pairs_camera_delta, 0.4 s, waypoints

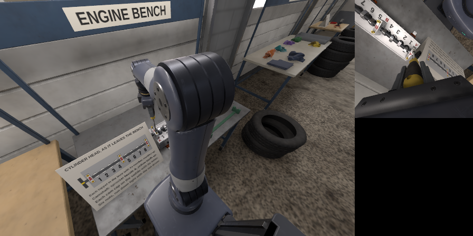R -131 -31 609, 0 67 74, 11 74 -67, 33. Base. Head -40 48. Camera 778, 0 -67 -74

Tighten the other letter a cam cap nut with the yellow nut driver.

position x=-3 y=-5 z=-2 rotation rx=-1.6 ry=-32.0 rz=-35.0 grip=-33 | base forward=+0 left=+0 turn_left=+0.0 | head pan=+0.2 tilt=+0.0
